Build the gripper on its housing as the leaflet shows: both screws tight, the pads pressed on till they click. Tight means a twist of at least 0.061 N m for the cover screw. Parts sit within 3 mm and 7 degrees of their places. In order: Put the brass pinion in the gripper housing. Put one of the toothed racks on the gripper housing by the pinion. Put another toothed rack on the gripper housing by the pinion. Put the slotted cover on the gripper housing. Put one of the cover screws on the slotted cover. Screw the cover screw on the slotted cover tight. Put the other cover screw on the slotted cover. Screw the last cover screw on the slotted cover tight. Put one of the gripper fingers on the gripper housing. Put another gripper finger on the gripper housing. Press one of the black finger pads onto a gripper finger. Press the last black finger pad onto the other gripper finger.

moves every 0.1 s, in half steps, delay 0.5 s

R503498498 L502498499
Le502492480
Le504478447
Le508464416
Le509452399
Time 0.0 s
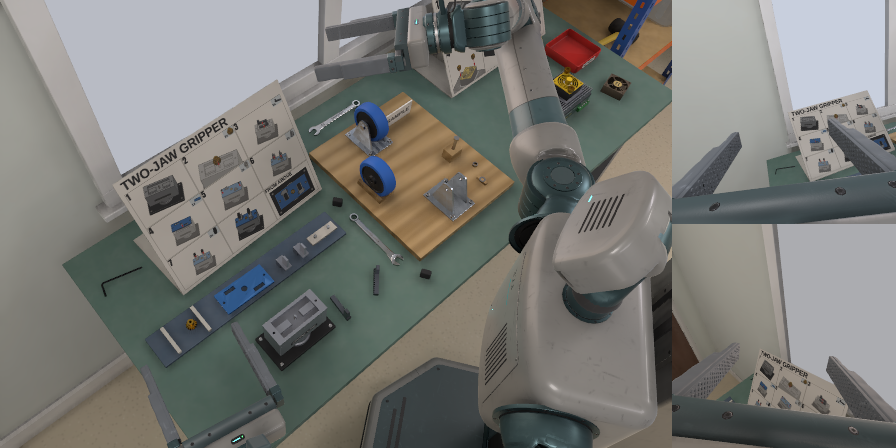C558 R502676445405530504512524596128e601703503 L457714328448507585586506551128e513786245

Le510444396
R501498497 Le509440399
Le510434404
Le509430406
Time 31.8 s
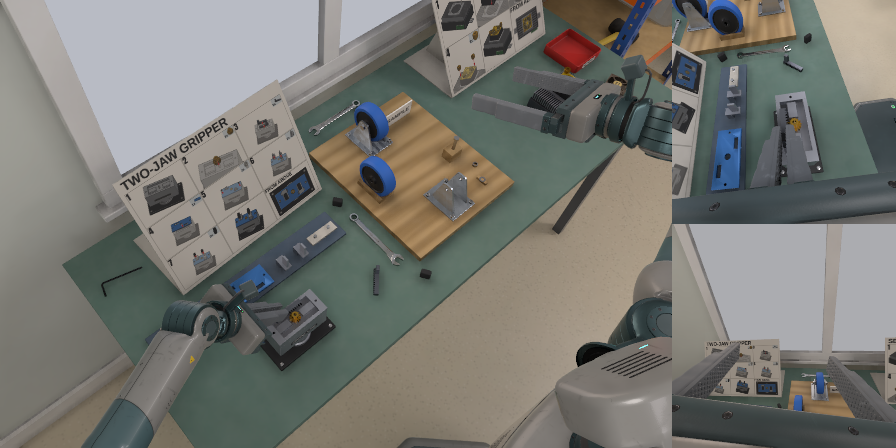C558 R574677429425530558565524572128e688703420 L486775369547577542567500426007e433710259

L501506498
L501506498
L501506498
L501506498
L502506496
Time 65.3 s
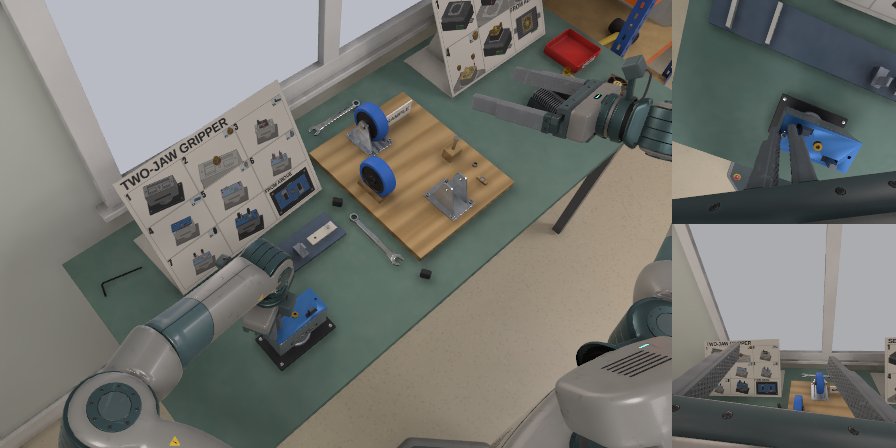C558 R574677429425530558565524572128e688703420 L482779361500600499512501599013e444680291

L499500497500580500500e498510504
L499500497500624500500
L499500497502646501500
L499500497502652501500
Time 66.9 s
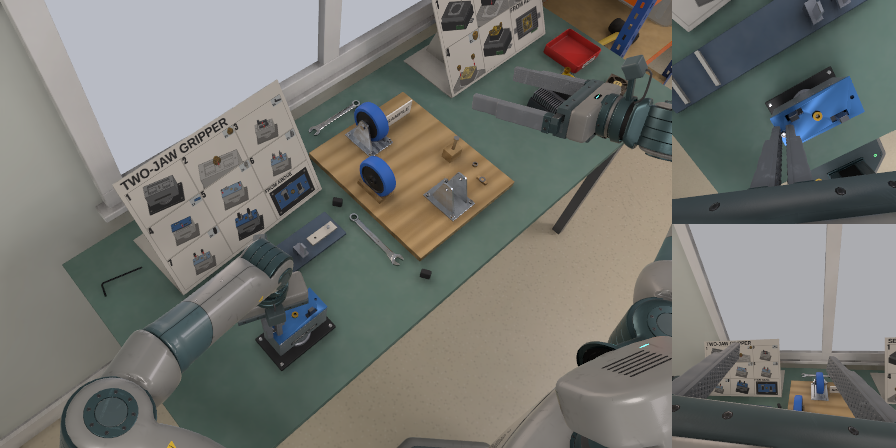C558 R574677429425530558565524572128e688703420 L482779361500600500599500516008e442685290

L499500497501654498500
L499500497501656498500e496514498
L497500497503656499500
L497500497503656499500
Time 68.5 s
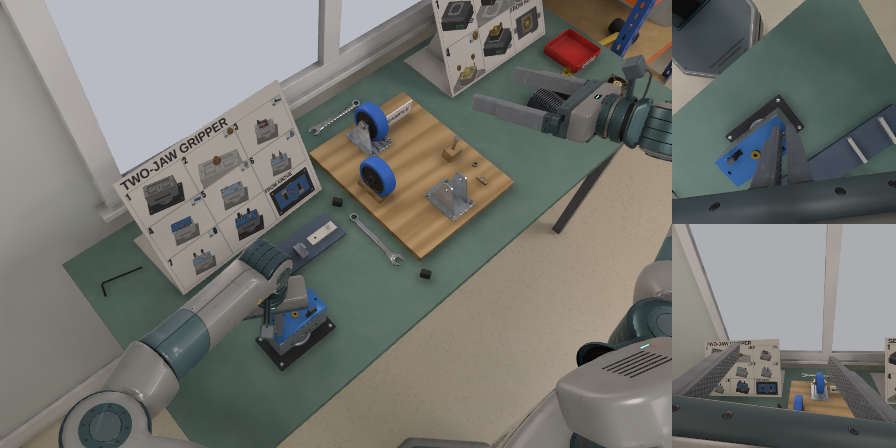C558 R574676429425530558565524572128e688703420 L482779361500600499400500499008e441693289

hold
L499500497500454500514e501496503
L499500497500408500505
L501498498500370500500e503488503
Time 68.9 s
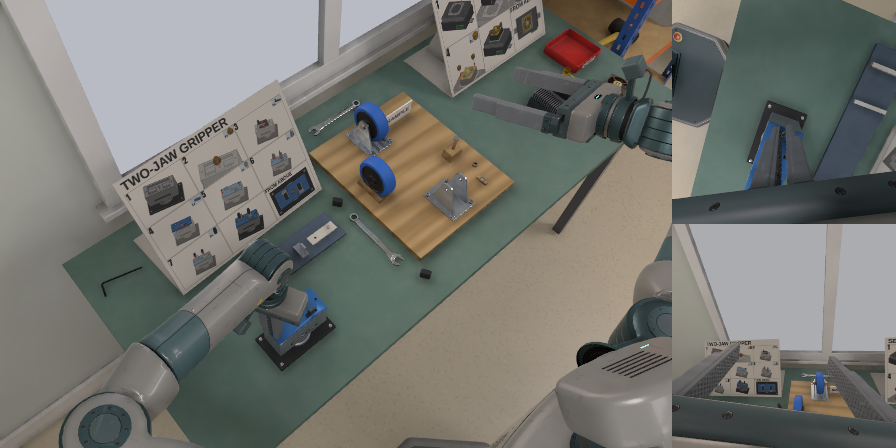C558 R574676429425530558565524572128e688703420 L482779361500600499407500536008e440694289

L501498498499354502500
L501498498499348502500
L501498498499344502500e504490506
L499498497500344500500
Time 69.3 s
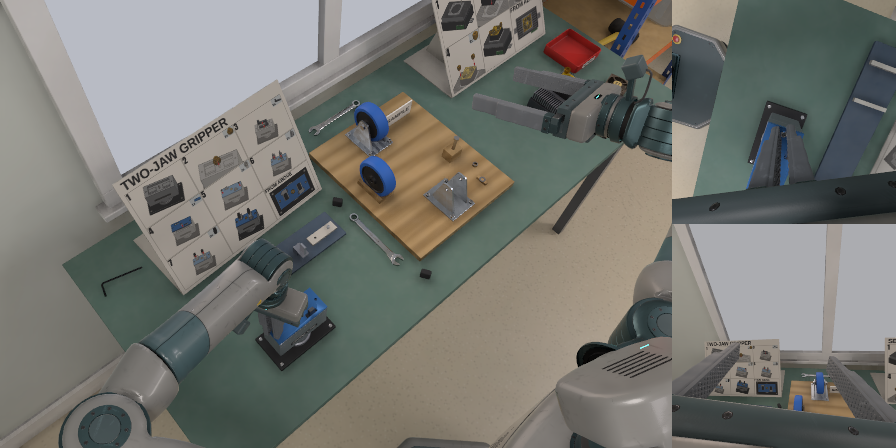C558 R574676429425530558565524572128e688703420 L482779361500600499404501528021e440694289

L499498497500344500500
L500498496500344500500e502490501
L502498496500344500500
L501498498500344500500
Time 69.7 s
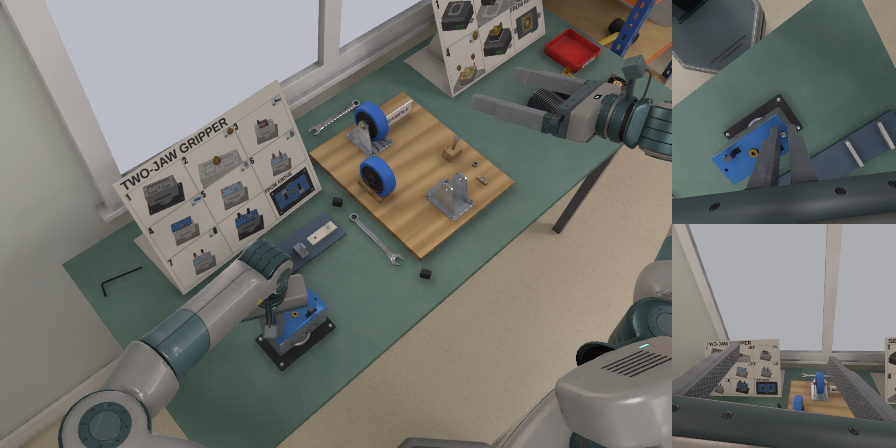C558 R574677429425530558565524572128e688703420 L482779361500600499411500454012e441692290

L501498498500344500500e505486504
L501498498499344502500
L499498497499344502500
L499498497499344502500
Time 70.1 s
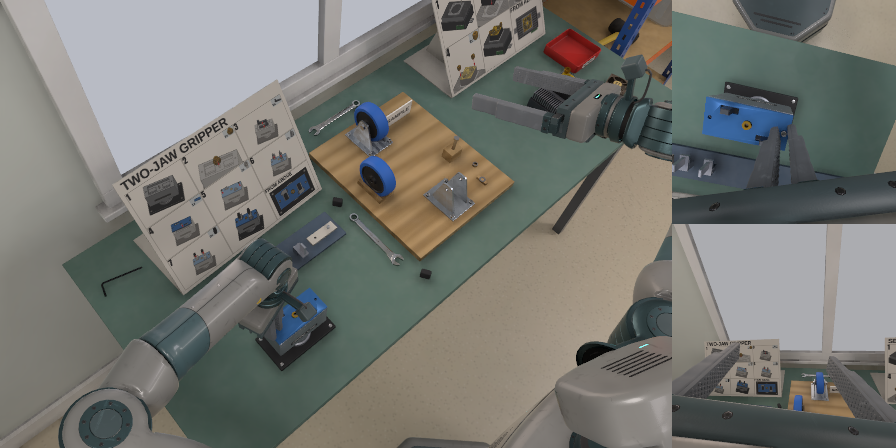C558 R574676429425530558565524572128e688703420 L482779361500600499473499404012e441690290

L500500496500344500500e505484504
L501498498500344500500
L501498498500344500500
L501498498499344502500
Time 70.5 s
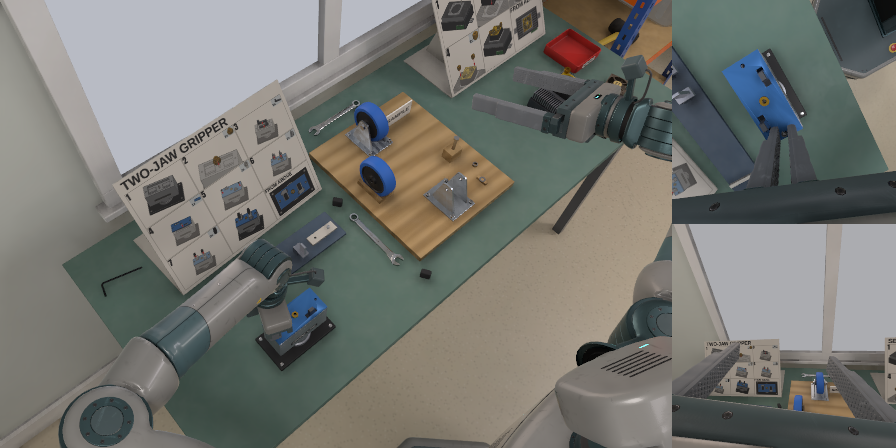C558 R574677429425530558565524572128e688703420 L482779361500600499553499415012e442688290

L499498497499344502500
L499498497499346502500e505486504
L499498497500346500500
L502498496500344500500e507482505
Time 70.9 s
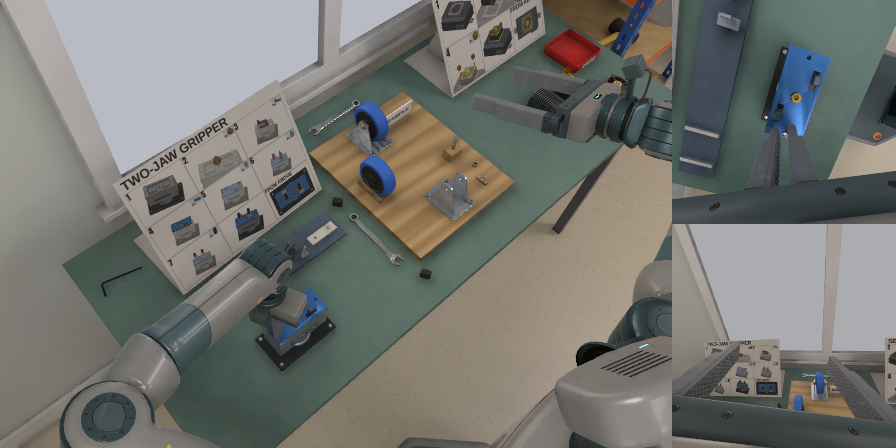C558 R574676429425530558565524572128e688703420 L482779361501600499598499481012e442686290

L502498496499344502500
L501498498499344502500
L501500498499344502500e510478508
L499498497500344500500
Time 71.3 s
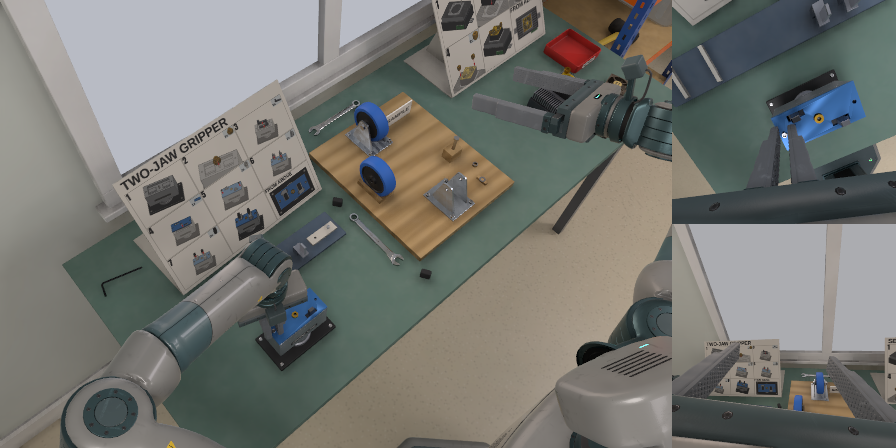C558 R574677429425530558565524572128e688703420 L482779361500600499581500559012e443684291

L499498497500352500500
L500498496500390500500
L500498496500442500488
L501498498500516500500
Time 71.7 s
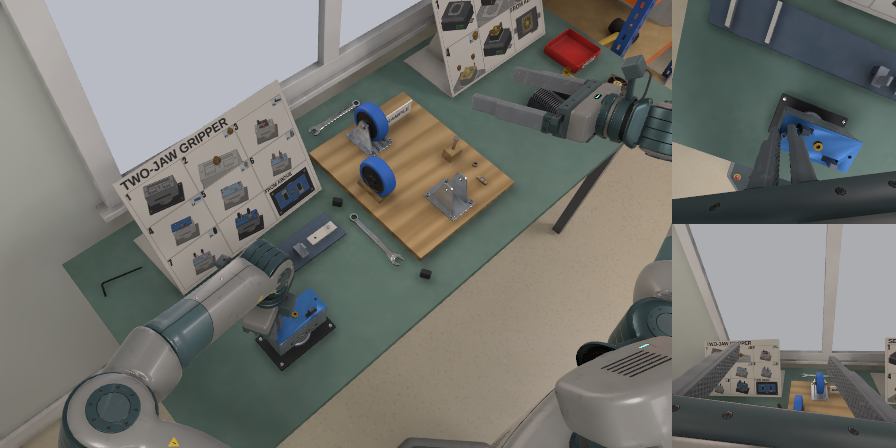C558 R574676429425530558565524572128e688703420 L482779361500600499512501599012e444681292

L500498500500580500500e498510504
L500498500500624500500
L501498498502646501500
L501498498503652499500e493522497
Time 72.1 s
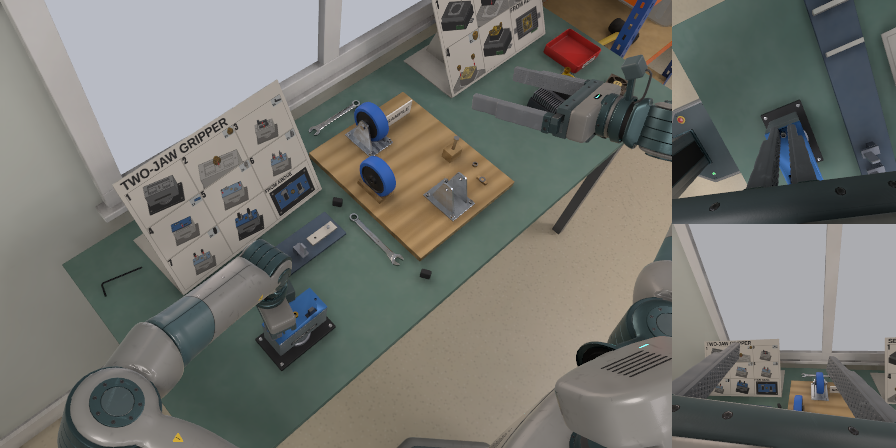C558 R574677429425530558565524572128e688703420 L482779361500600500443501582012e445678292

L501498498503654499500
L499498497501656498500
L499498497501656498500e494520498
L499498497501656498500
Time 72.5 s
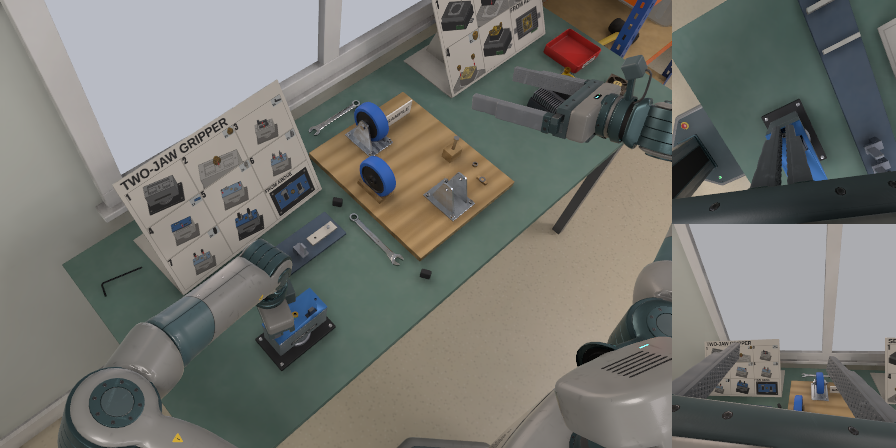C558 R574676429425530558565524572128e688703420 L482779361500600499477501597007e444680292

L499498497503656499500
L499498497503656499500e494520498
L499498497503656499500
L499498497500656500500
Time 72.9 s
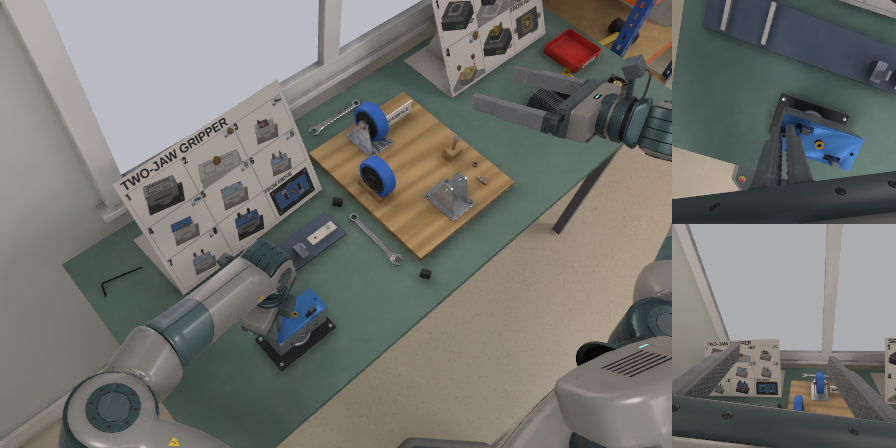C558 R574677429425530558565524572128e688703420 L482779361500600499555501583007e443683291

L499498497500656500500e497514501
L499498497500654500500
L499498497501654498500
L497498497501656498500e498510499
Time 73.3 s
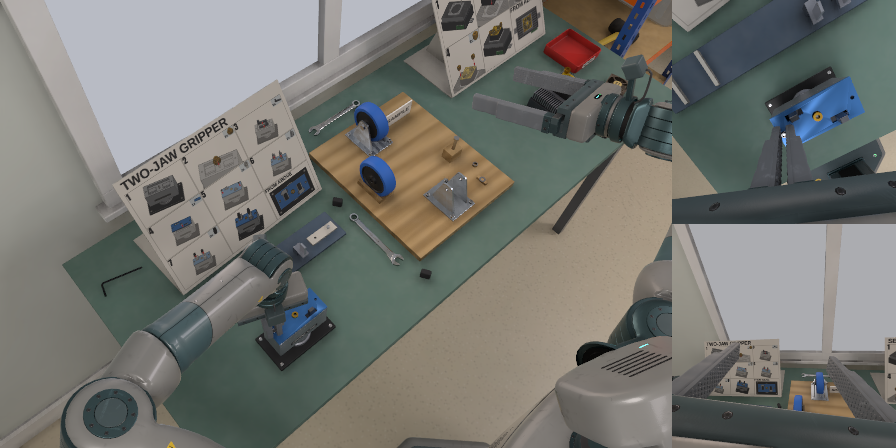C558 R574676429425530558565524572128e688703420 L482779361500600500599500516007e442686290

L497498497503656499500
L497498497502656501500
L497498497502656501500
L497498497502656501500e499512502
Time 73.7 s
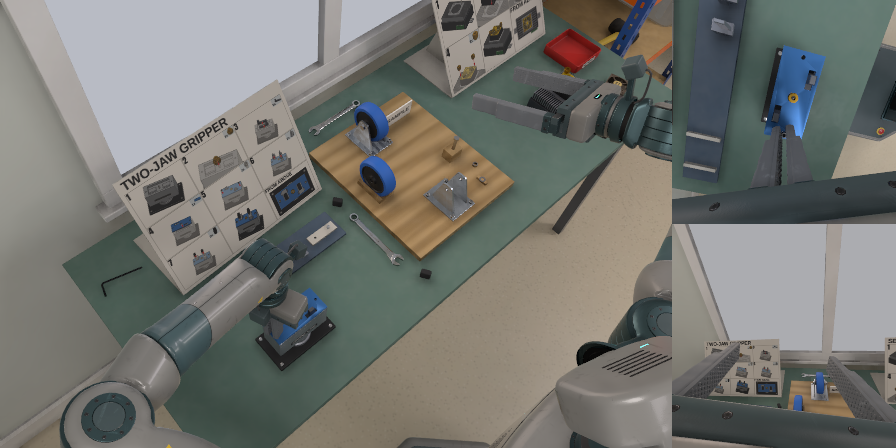C558 R574677429425530558565524572128e688703420 L482779361500600499579499439007e442688290

L496498498500656500500
L496498498502654501500
L496498498502654501500e499510502
L498498499502654501500
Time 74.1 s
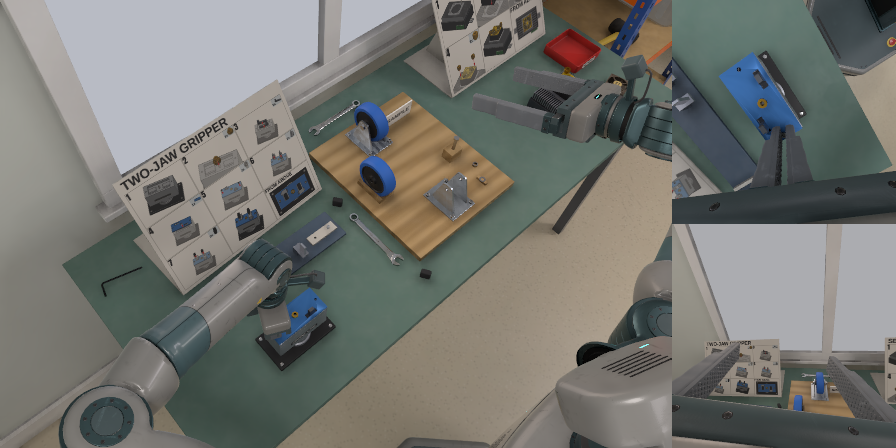C558 R574677429425530558565524572128e688703420 L483779361501600500509499400007e441690289

L498498499502656501500
L498498499502656501500
L498498499502648501500e498508499
L498498499502610501500
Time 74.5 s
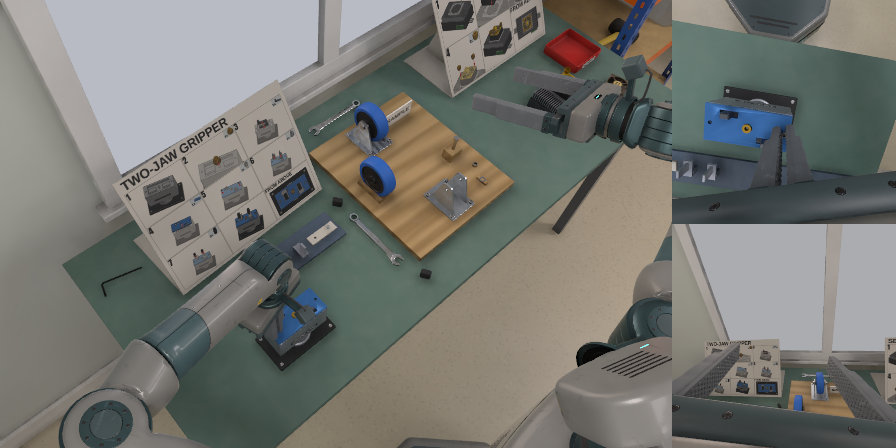C558 R574676429425530558565524572128e688703420 L482779361501600499433500426007e441692289

L498498499500566500500
hold
hold
hold
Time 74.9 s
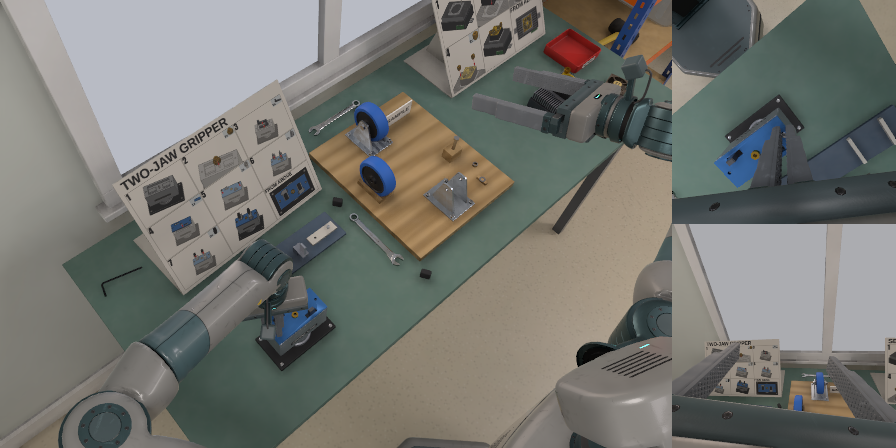C558 R574676429425530558565524572128e688703420 L482779361500600499400500498007e440694289

hold
L499498497
hold
hold
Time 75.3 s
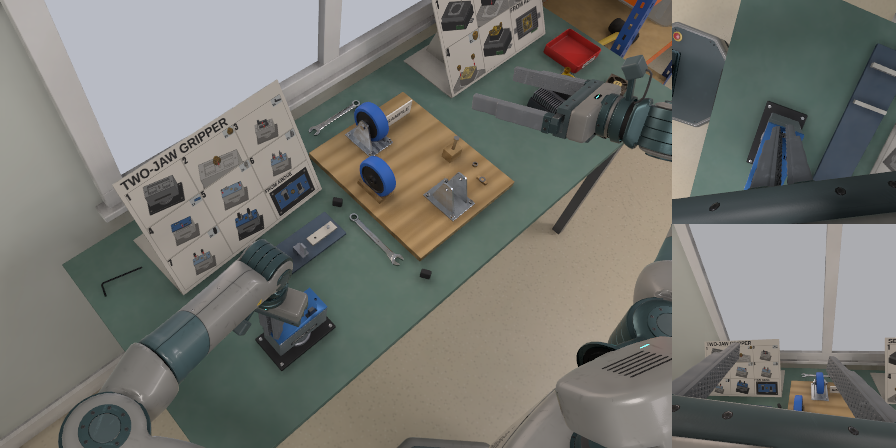C558 R574676429425530558565524572128e688703420 L482779361500600499406501535007e440694289

hold
L499498497502454501514
L498498499500408500505
L501498498500368500500e504494506
L501498498500352500500
L501498498500348500500
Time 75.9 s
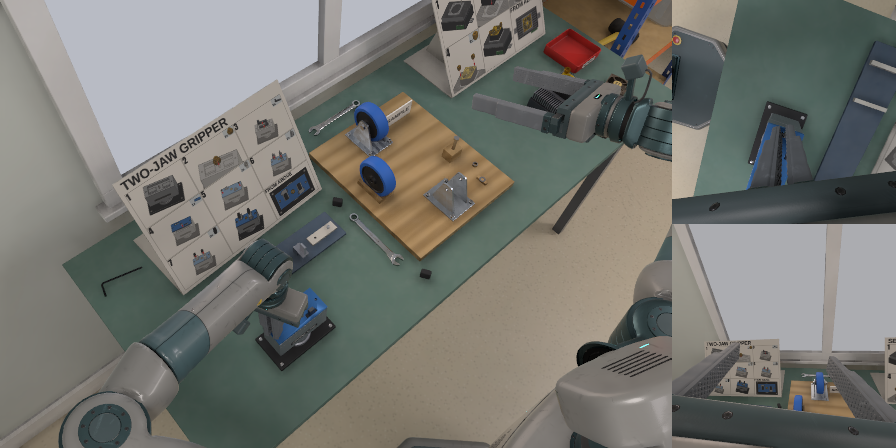C558 R574677429425530558565524572128e688703420 L482779361500600499407501536007e440694289

L501498498500346500500e503490503
L501498498500344500500
L501498498500344500500
L501498498500344500500e504490506
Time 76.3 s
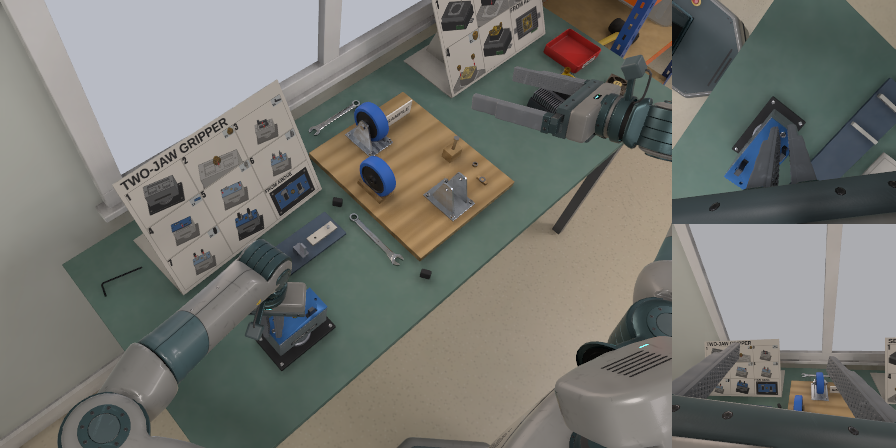C558 R574677429425530558565524572128e688703420 L482779361500600499402500482012e440693289

L499498497500344500500
L500498496500344500500
L500498496500344500500e505486504
L500500496500344500500
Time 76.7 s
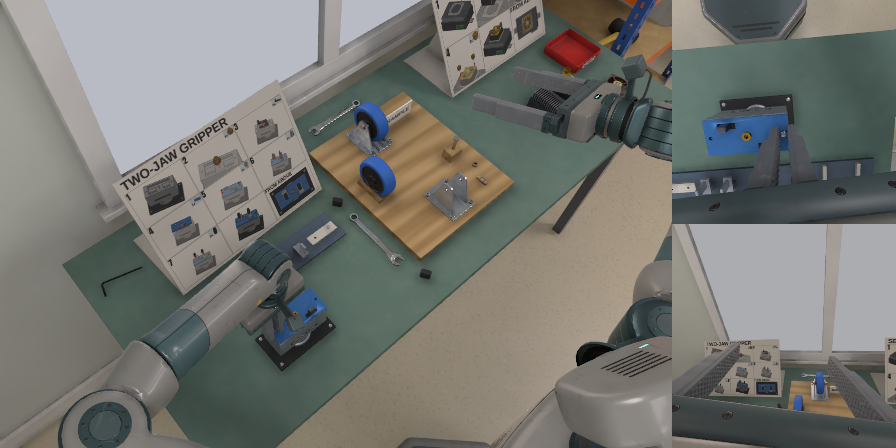C558 R574676429425530558565524572128e688703420 L482779361500600500446500416012e441692289

L501498498500346500500
L501498498500346500500
L501498498500344500500e504490506
L499498497500344500500
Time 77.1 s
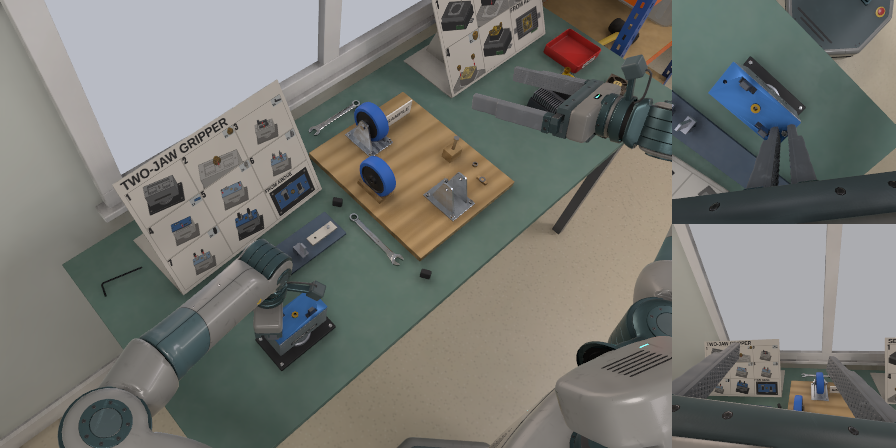C558 R574677429425530558565524572128e688703420 L482779361500600500525500403012e441690289

L499498497500344500500e506484507
L501498498500344500500
L501498498500344500500
L499498497499344502500e506486507
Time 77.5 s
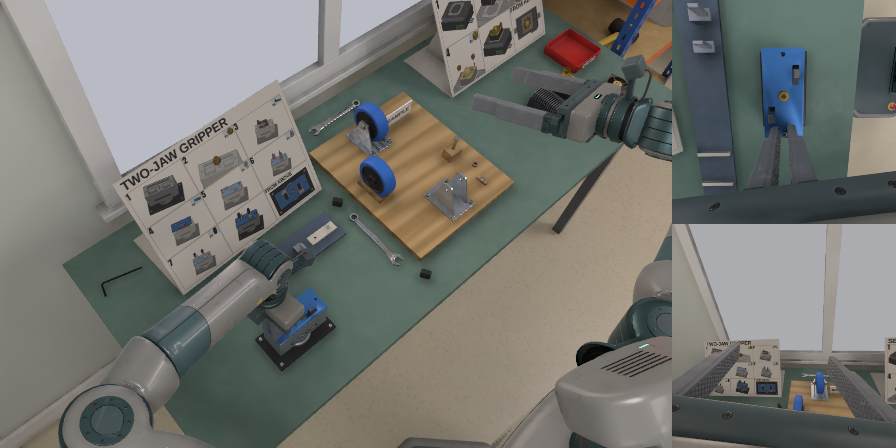C558 R574677429425530558565524572128e688703420 L482779361500600500588500452012e442688290

L499498497500344500500
L501498498500344500500e508480508
L502498496500344500500
L502498496498346499500
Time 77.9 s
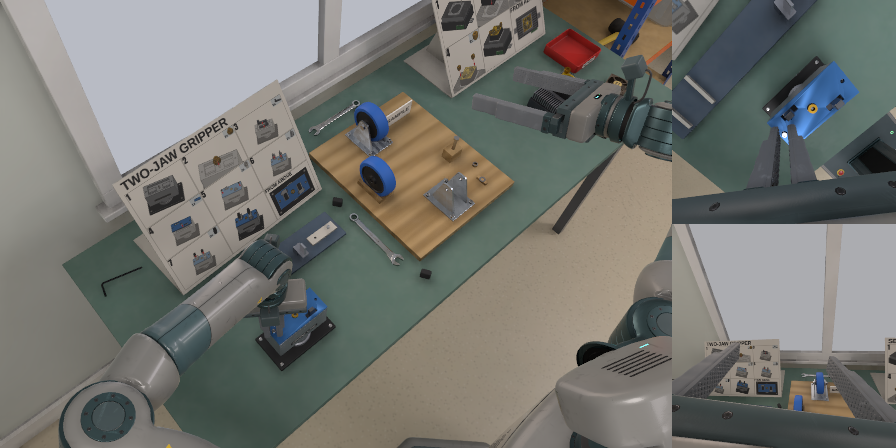C558 R574677429425530558565524572128e688703420 L482779361500600500595500532012e442686290

L501498498500346500500e510480508
L499500497500344500500
L499498497499352502500
L499496497500390500500
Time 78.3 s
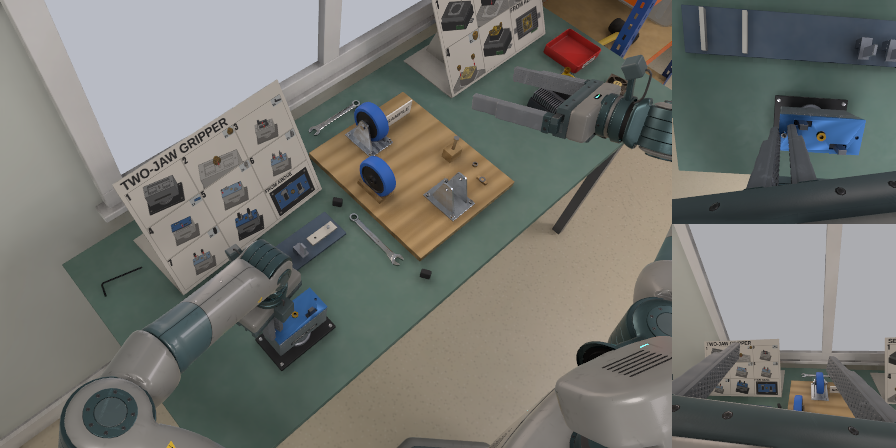C558 R574676429425530558565524572128e688703420 L482779361500600500541500591012e443683291

L500496496498442499488
L500498496500516500500
L499498497500580500500e497510501
L499498497500624500500
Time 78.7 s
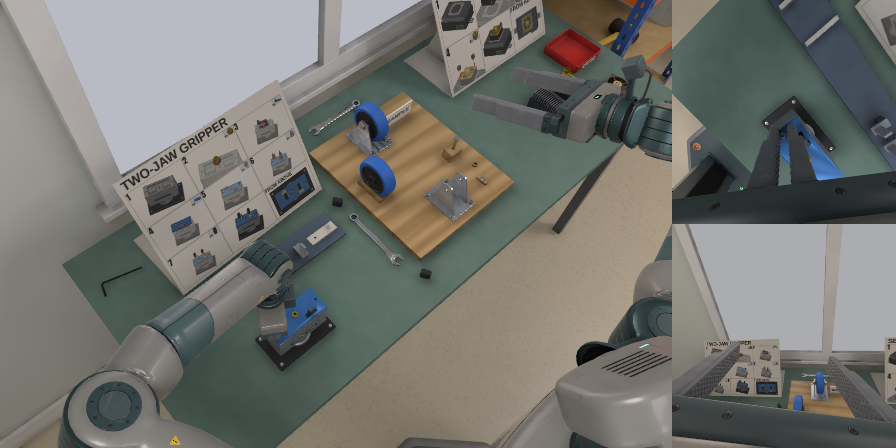C558 R574677429425530558565524572128e688703420 L482779361500600500462500593012e444680291

L499498497500646500500
L499498497501652498500
L499498497503654499500e494520498
L499498497503654499500
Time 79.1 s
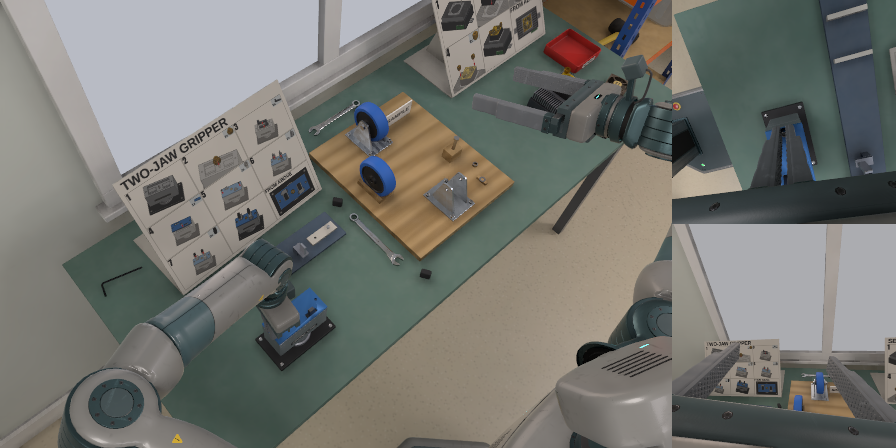C558 R574677429425530558565524572128e688703420 L482779361500600500452501588007e444680291

L499498497503656499500
L499498497502656501500
L499498497500656500500e496518500
L499498497500656500500
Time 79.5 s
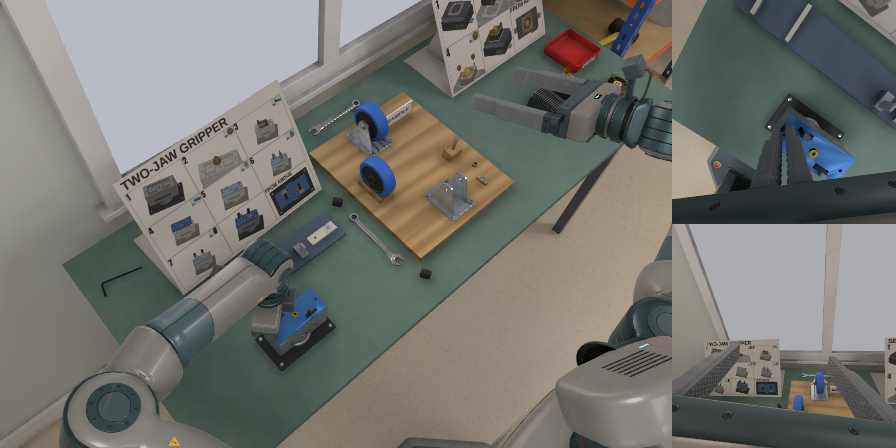C558 R574677429425530558565524572128e688703420 L482779361500600499527501596007e443683291

L499498497500656500500e497512501
L499498497501656498500
L499498497501656498500
L499498497501656498500e496516498
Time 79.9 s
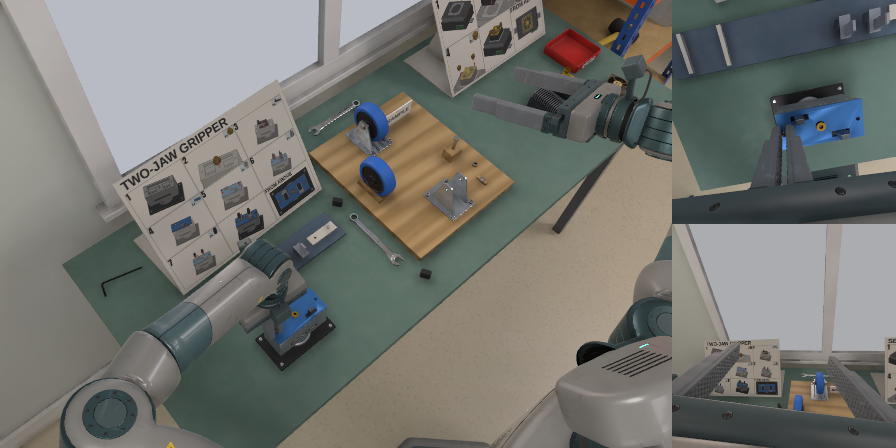C558 R574677429425530558565524572128e688703420 L482779361500600499589500545007e442686290

L499498497503656499500
L499498497503656499500
L499498497503656499500e498510499
L499498497500654500500
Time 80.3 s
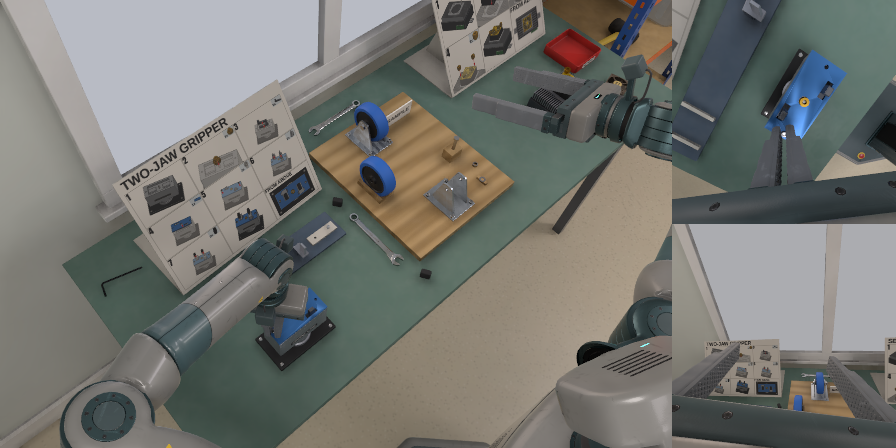C558 R574677429425530558565524572128e688703420 L482779361500600499594499465007e442688290

L499498497500654500500
L499498497500656500500
L499498497502656501500e498510499
L499498497503656499500
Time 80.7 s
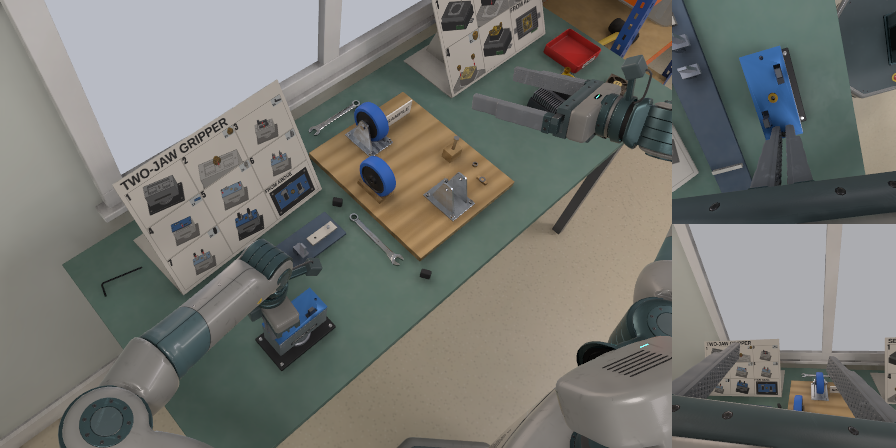C558 R574677429425530558565524572128e688703420 L482779361501600500538499408007e441690289

L499498497503656499500
L499498497500656500500e499508502
L499498497500656500500
L499498497502656501500
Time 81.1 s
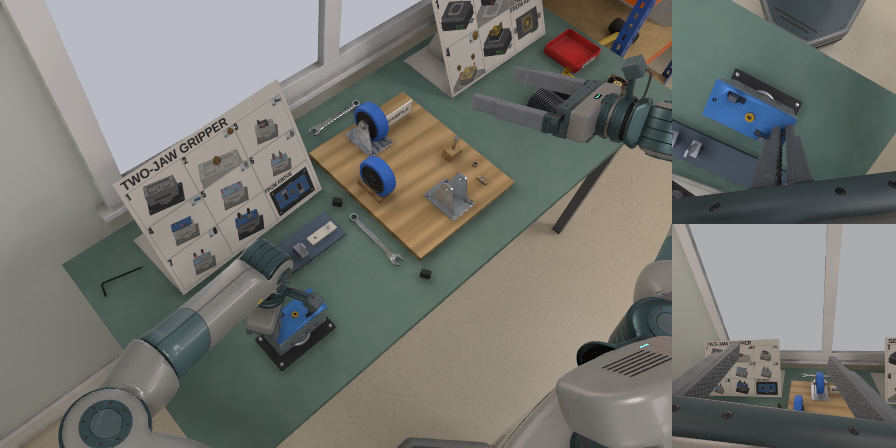C558 R574677429425530558565524572128e688703420 L482779361500600499459499409007e441692289

L499496497502648501500
L499496497502610501500e501504503
hold
L499496497500528500500
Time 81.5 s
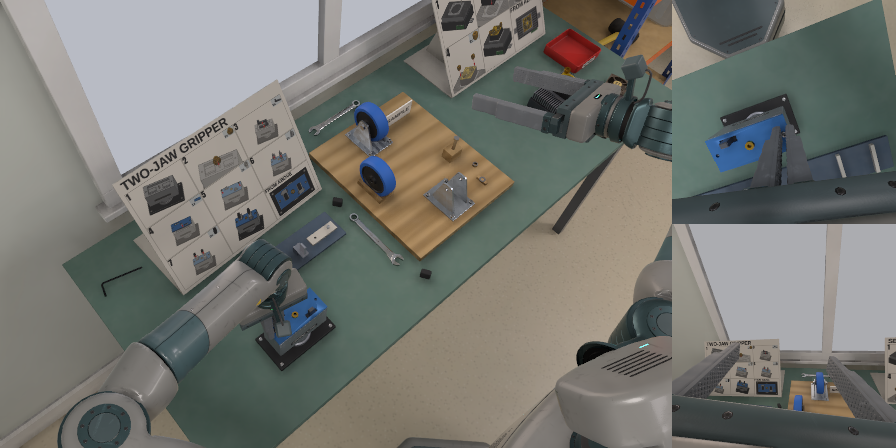C558 R574676429425530558565524572128e688703420 L482779361501600499405500469007e440693289

hold
hold
hold
hold
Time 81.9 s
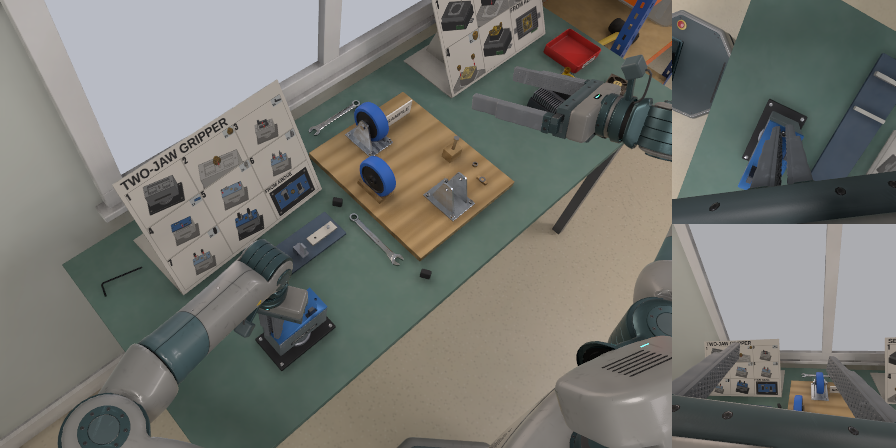C558 R574677429425530558565524572128e688703420 L482779361500600499405500532007e440694289

L499496497500454500515
L499496497499408502505
L499498497499368502500e501494503
L501500498499352502500
L501500498500348500500e503490503
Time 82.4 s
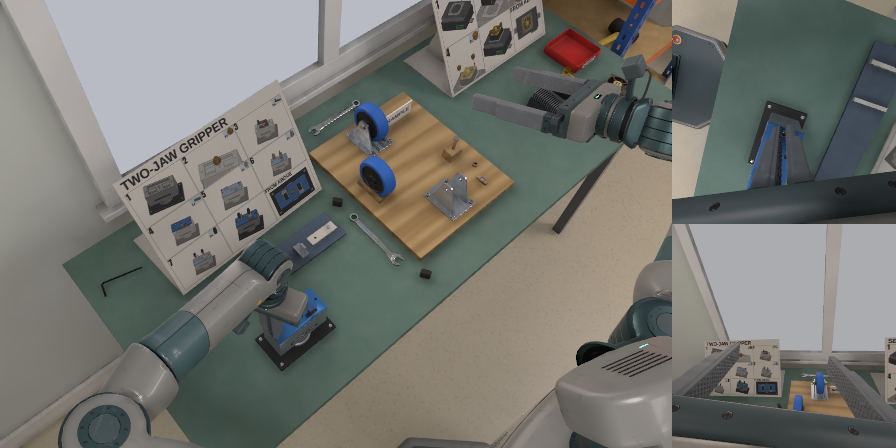C558 R574677429425530558565524572128e688703420 L482779361501600499407501536007e440694289

L501498498500346500500
L501498498500344500500
L499498497500344500500e503490503
L499498497500344500500
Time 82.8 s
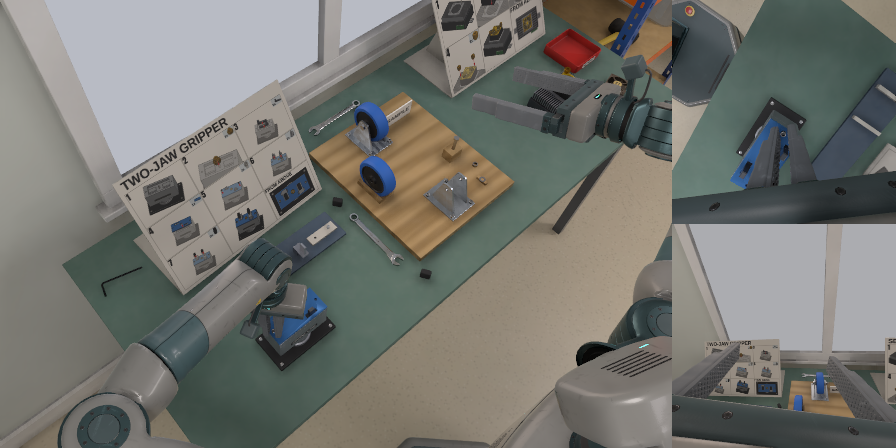C558 R574676429425530558565524572128e688703420 L482779361500600499400500492012e440693289

L499498497500344500500
L502498496500344500500e505486504
L502498496499344502500
L502498496499344502500
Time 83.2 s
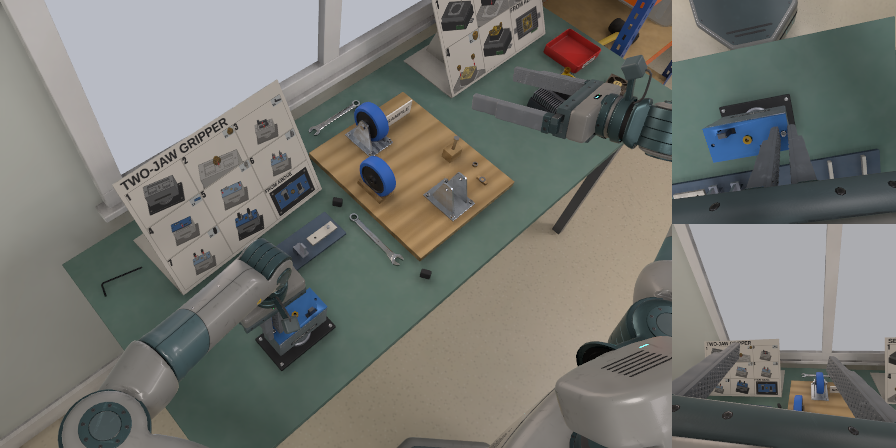C558 R574677429425530558565524572128e688703420 L482779361500600499437500422012e441692289

L501498498500344500500
L499498497500344500500
L499498497500344500500e503490503
L499498497500344500500
